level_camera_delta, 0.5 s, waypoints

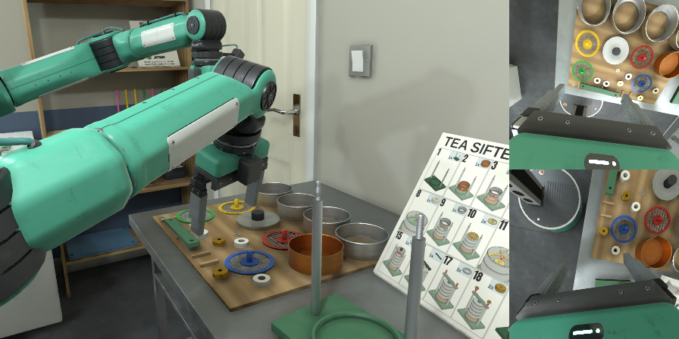R -50 241 640, -16 95 27, 66 -10 74, 110. L -110 145 1027, 0 100 0, 51 0 -86, 110. Base. Camera 419, -1 26 97, 100 2 0

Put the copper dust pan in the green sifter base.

R510503580484564517500 L500500500 B500500500
